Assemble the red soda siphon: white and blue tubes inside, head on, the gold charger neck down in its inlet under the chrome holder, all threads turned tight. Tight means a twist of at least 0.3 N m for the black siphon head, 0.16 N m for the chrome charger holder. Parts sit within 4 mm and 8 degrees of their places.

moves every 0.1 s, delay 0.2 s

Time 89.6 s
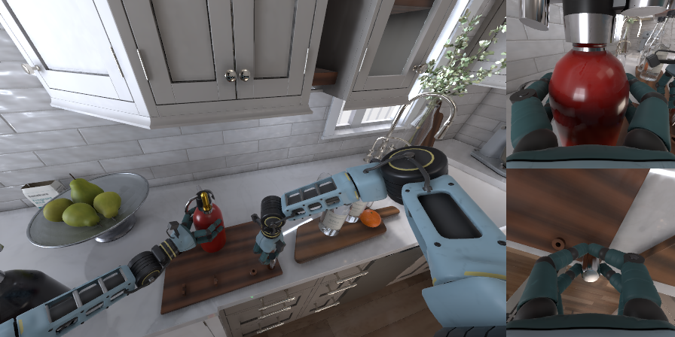C537 R513647323500600500580500561000t518490627i519504625m481519631r481480631e577551312 L460625343564500577577500436088t519550632i519445631m481442631r481553632e389591243

Rm500497500r500504500 Li502547495m502542499r502460497
R501496500m500496499 Li502547495m502542499r502460497
R501488500m500495499r500505499 Li502547495m502542499r502460497
R499475500500499500500 Li502546495m502542499r502460497
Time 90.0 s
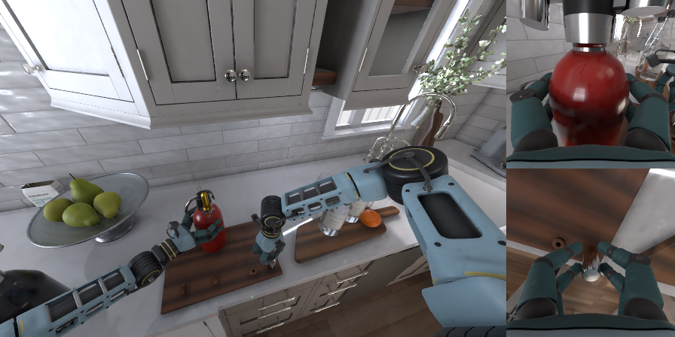C537 R513647323500600500580500561020t518482631i519518631m481521632r481479632e577551312 L460625344564500577577500436088t519550632i519445631m481442631r481553632e389591243

R497460500500496500500m500494498 Li502546495m502542499r502460497
R491447500500490500500r500506498e503474495 Li502547495m502542499r502460497
R482436502500482500500m500493498 Li502547495m502542499r502460497
R473430503500474500500m500493498r500507498 Li502547495m502542499r502460497
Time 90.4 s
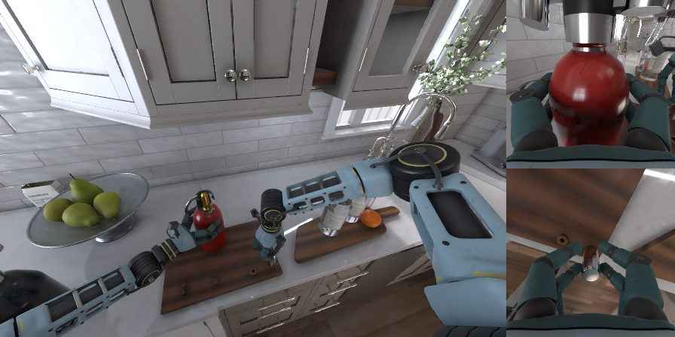C537 R512639323500600500578500562021t518481631i519518631m481521632r481479632e579548311 L460625343564500577577500436088t519550632i519445631m481442631r481553632e389591242

R465428504500469500500 Li502547495m502542499r502460497
R461428505500468500500m500492498r500507498 Li502547495m502542499r502460497
R458429505500468500500 Li502546495m502542499r502460497
R456429505500469500500m500491497r500508497 Li502546495m502542499r502460497
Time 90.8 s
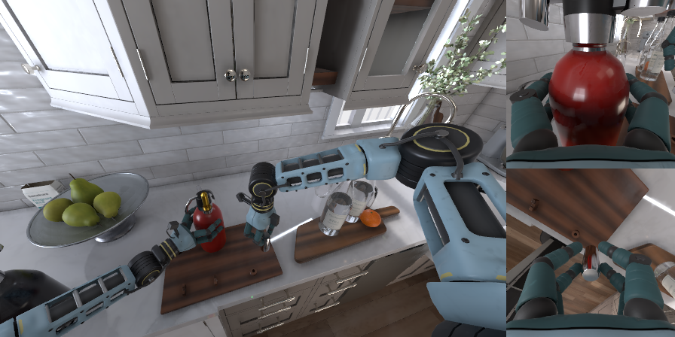C537 R504617325500600500559500581021t518481631i519518631m481521632r481479632e577539310 L460625344564500577577500436088t519550632i519445631m481442631r481553632e389591243

R455430505500470500500e459477499 Li502547495m502542499r502461497
R454431505500471500500m500491497r500509497 Li502547495m502542499r502461497
R453431506500471500500m500490497 Li502546495m502542499r502461497
R452432506500470500500r500510497 Li502546495m502542499r502461497
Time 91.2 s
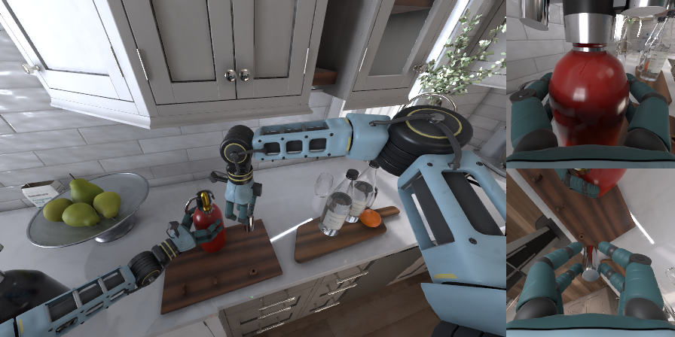C537 R490595327500600500529500596021t518481631i519518631m481520631r481479631e566532310 L460625343564500577577500436088t519550632i519445632m481442631r481553632e389591243

R451433506500467500500 Li502546495m502542499r502461497
R451438506500464501500 Li502546495m502542499r502461497
R452444506500462501500m500489497r500511497 Li502546495m502542499r502461497
R459461504500464501500 Li502546495m502542499r502461497
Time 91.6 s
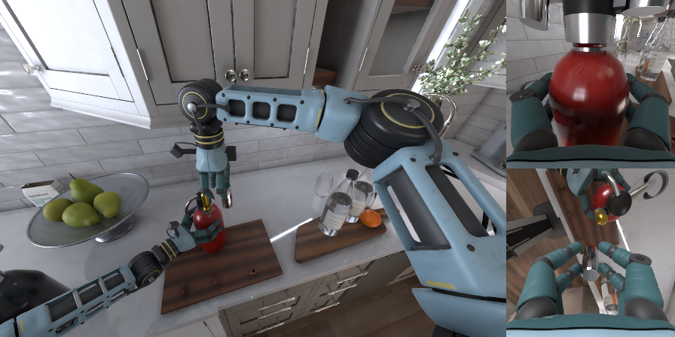C537 R475573330500600500496500600021t518481631i519518631m481520631r481479631e551527308 L460625343564500577577500436088t519550632i519445631m481442631r481553632e389591242

R468482503500471500500m500489496 Li502546495m502542499r502461497
R480502502501480500500m500488496r500512496 Li502546495m502542499r502461497
R490515501501489500500 Li502546495m502542499r502461497
R497517500r500513496 Li502546495m502542499r502461497
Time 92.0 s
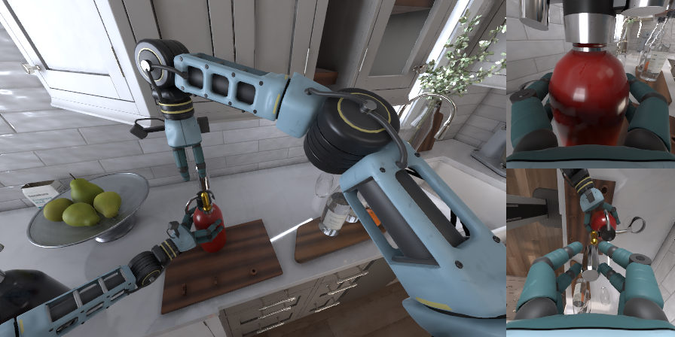C537 R462562331500600499460501592021t518481631i519518631m481520631r481479631e532525303 L461625344564499577577500436088t519550632i519445631m481442631r481553632e390591243

Rm500488496 Li502546495m502542499r502461497
Li502546495m502542499r502461497
Rm500487496r500514496 Li502546495m502542499r502461497
Li502546495m502542499r502461497
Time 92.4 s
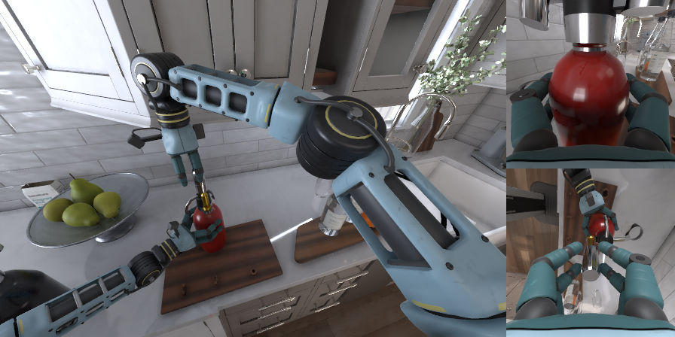C537 R460566332500600500454500589021t518481631i519518631m481520631r481480631e530528303 L461625343564500577577500436088t519550632i519445631m481442631r481553632e389591242

R502500499 Li502546495m502542499r502461497
Rm500486495r500515495 Li502546495m502542499r502461497
R502502499 Li502546495m502542499r502461497
R503506500499500499500 Li502546495m502542499r502461497
R503512500 Li502546495m502542499r502461497
R503516500m500485495r500516495 Li502546495m502542499r502461497
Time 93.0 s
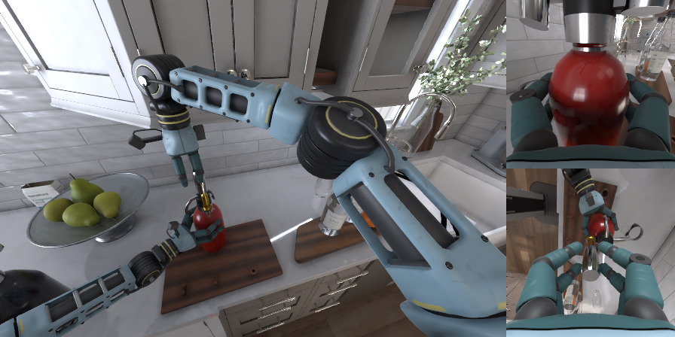C537 R460567332500600500454500589021t518481631i519518631m481520631r481480632e530528303 L461625343564500577577500436088t519550632i519445631m481442631r481553632e389591243

R502518499 Li502546495m502542499r502461497
R502519499 Li502546495m502542499r502461497
R502520498r500516494 Li502546495m502542499r502461497
R502521498m500484494r500517494e502505504 Li502546495m502542499r502461497
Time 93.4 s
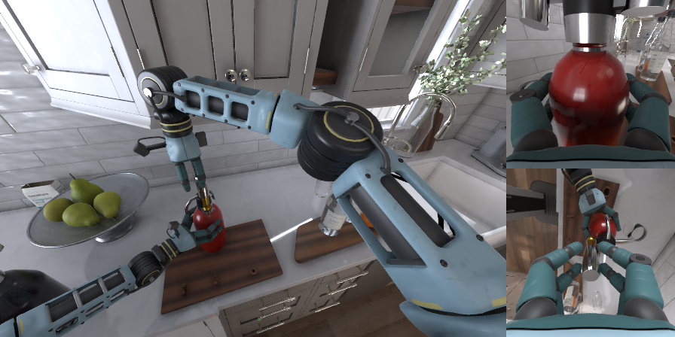C537 R461572332501600499454501589021t518481631i519518631m481520631r481480632e530530304 L461625343564500577577500436088t519550632i519445631m481442631r481553632e389591242

R501520499 Li502546495m502542499r502461497
R502520499 Li502546495m502542499r502461497
R501519499 Li502546495m502542499r502461497
R502517499m500483494r500518493 Li502546495m502542499r502461497
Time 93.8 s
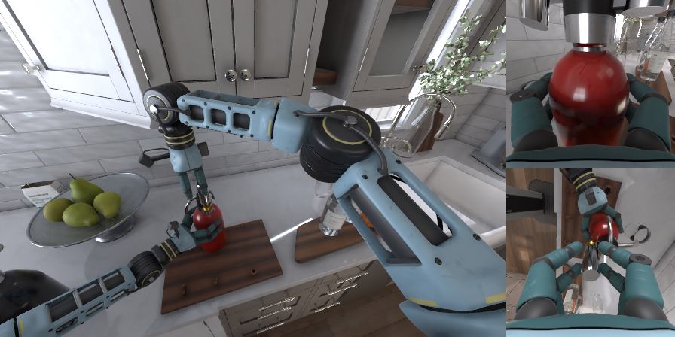C537 R461579332501600499454501589021t518481631i519518631m481520631r481480632e532531306 L461625343564500577577500436088t519550632i519445631m481442631r481553632e389591242

R501513499 Li502546495m502542499r502461497
Li502546495m502542499r502461497
R501503500500508500500r500518493 Li502546495m502542499r502461497
R500501502500521500500 Li502546495m502542499r502461497
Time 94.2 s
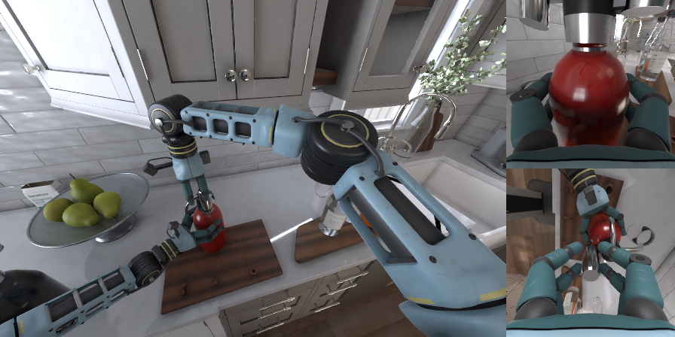C537 R461584332501600499454501589021t518481631i519518631m481520631r481480631e532534307 L461625343564500577577500436088t519550632i519445631m481442631r481553632e389591242

R500501506500540500500m500482493 Li502546495m502542499r502461497
R500501509500558500500r500519493 Li502546495m502542499r502461497
R502501511500570500500 Li502546495m502542499r502461497
R504501511500577500500m500481493 Li502546495m502542499r502461497
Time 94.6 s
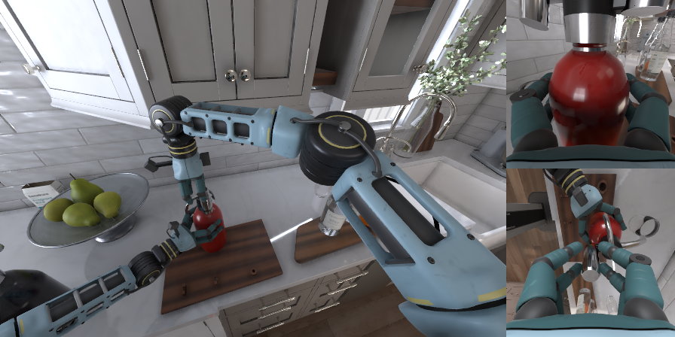C537 R460584333501600499478501597021t518481631i519518631m481520631r481480631e532534307 L461625344564500577577500436088t519550632i519445631m481442631r481553632e389591243

R507501511500580500500 Li502546495m502542499r502461497
R509501509500581500500e504493499 Li502546495m502542499r502461497
R512501508500581500500r500520492 Li502546495m502542499r502461497
R513501506500581500500m500480493 Li502546495m502542499r502461497
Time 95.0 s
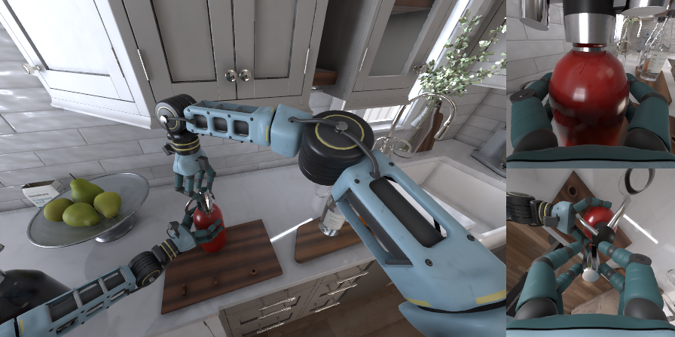C537 R461584337500600498556502583021t518481631i519518631m481520631r481480631e531533306 L461625344564499577577500436088t519550632i519445631m481442631r481553632e390591243

R514500503500581500500 Li502546495m502542499r502461497
R515501500500581500500 Li502546495m502542499r502461497
R515501497500581500500e513484497 Li502546495m502542499r502461497
R514501494500581500500r500521492 Li502546495m502542499r502461497
